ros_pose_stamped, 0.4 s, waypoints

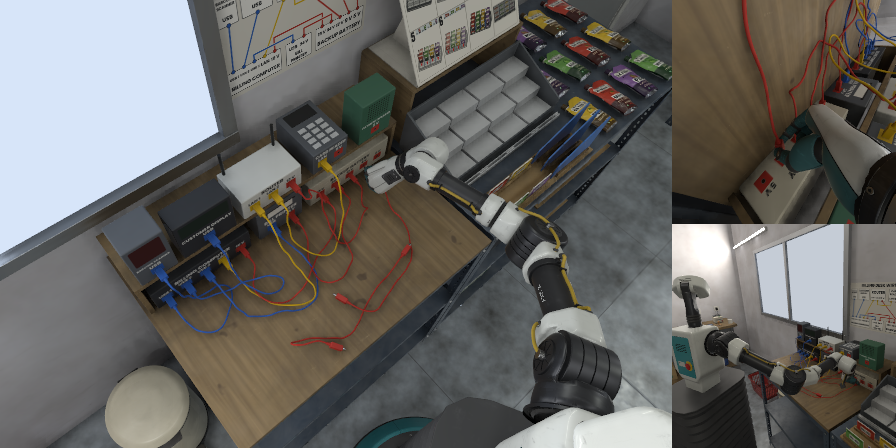R 469 -677 867, 48 -58 -66, 44 81 -39, 0, tips 16 38 124, 16 60 125, 7 45 62, -10 42 56, -22 41 51. Base. Camera 331 131 1967, 14 -49 -86, -93 -35 5
pose: {position: {x: 0.4685, y: -0.6766, z: 0.8670}, orientation: {x: 0.151, y: 0.898, z: -0.271, w: 0.313}}
gripper: {position: 0.0000}
thumb: {thumb_x: 0.0157, thumb_y: 0.0377, thumb_z: 0.1236}
index: {index_x: 0.0159, index_y: 0.0596, index_z: 0.1245}
middle: {middle_x: 0.0066, middle_y: 0.0454, middle_z: 0.0624}
ring: {ring_x: -0.0101, ring_y: 0.0421, ring_z: 0.0561}
little: {little_x: -0.0216, little_y: 0.0413, little_z: 0.0512}
base: {forward: 0.0000, left: 0.0000, turn_left: 0.000}

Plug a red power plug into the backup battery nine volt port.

pose: {position: {x: 0.4703, y: -0.6777, z: 0.8668}, orientation: {x: 0.150, y: 0.897, z: -0.272, w: 0.315}}
thumb: {thumb_x: 0.0183, thumb_y: 0.0609, thumb_z: 0.1132}
index: {index_x: 0.0197, index_y: 0.0374, index_z: 0.1149}
middle: {middle_x: 0.0065, middle_y: 0.0446, middle_z: 0.0631}
ring: {ring_x: -0.0102, ring_y: 0.0424, ring_z: 0.0558}
little: {little_x: -0.0212, little_y: 0.0413, little_z: 0.0512}
base: {forward: -0.0001, left: -0.0002, turn_left: 0.000}
